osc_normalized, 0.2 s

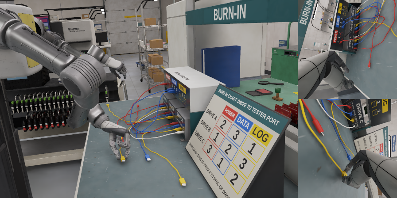R 456 -267 27, 0 -58 -81, 100 1 0, 2, tips 16 38 134, 21 64 136, 7 48 69, -11 45 61. L 510 462 206, 35 45 -82, -80 60 0, 15, tips 15 -29 135, 16 -73 136, 7 -47 80, -11 -44 71. Base. Camera 458 -1206 523, 12 95 -28, 99 -15 -7

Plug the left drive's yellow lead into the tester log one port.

[0.000, 0.072, 0.192, -0.001, -0.003, 0.096, 1.00, -0.006, -0.082, 0.038, -0.018, 0.077, 0.048, 0.000, 0.006, -0.006, 0.000, 0.013, -0.004, 0.000, 0.000, 0.000, 0.000, 0.000, 0.000, 0.72, 0.000, 0.000, 0.000, 0.000, 0.000, 0.000, 0.000, 0.000, 0.000, 0.000, 0.000, 0.000, 0.000, 0.000, 0.000]
